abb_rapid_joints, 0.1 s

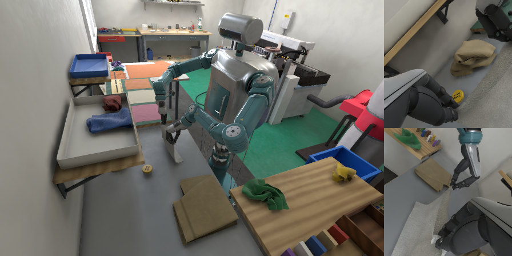R joints 59 41 -72 102 79 -56 -24, 427 -90 193, 0 0 -100, 21 98 0, 0, tips 16 35 126, 21 50 125, 7 48 125. L joints 67 37 -92 122 24 -79 82, 427 98 192, 4 0 -100, -99 14 -4, 0, tips 13 -37 125, 22 -48 125, 2 -49 125. Torso joints 427. Base. Camera 667 834 860, -35 -73 -59, -92 38 7
T_ROB_R: MoveAbsJ [59.3,40.5,-72.0,102.3,79.0,-56.2,-24.5], vmax, fine, tool0;
T_ROB_R: g_MoveTo 0.0;
T_ROB_R: Set_thumb [16.2,34.6,125.6];
T_ROB_R: Set_index [20.7,49.8,125.4];
T_ROB_R: Set_middle [6.9,48.3,125.5];
T_ROB_L: MoveAbsJ [66.8,37.5,-91.6,121.5,24.0,-79.1,82.3], vmax, fine, tool0;
T_ROB_L: g_MoveTo 0.0;
T_ROB_L: Set_thumb [12.7,-37.3,125.2];
T_ROB_L: Set_index [21.9,-48.3,125.0];
T_ROB_L: Set_middle [1.8,-48.9,124.9];
Set_torso [427.4];
Set_base [0.0,0.0,0.0];

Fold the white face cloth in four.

T_ROB_R: MoveAbsJ [59.2,37.8,-72.0,95.6,80.6,-55.4,-29.3], vmax, fine, tool0;
T_ROB_R: Set_thumb [19.3,72.1,107.7];
T_ROB_R: Set_index [18.8,26.9,113.7];
T_ROB_R: Set_middle [4.8,37.3,119.1];
T_ROB_L: MoveAbsJ [66.3,36.5,-92.1,115.9,22.8,-74.2,81.4], vmax, fine, tool0;
T_ROB_L: Set_thumb [19.0,-73.5,107.8];
T_ROB_L: Set_index [17.7,-25.6,113.5];
T_ROB_L: Set_middle [4.6,-39.1,119.0];
Set_torso [426.2];
Set_base [0.2,-0.1,0.0];
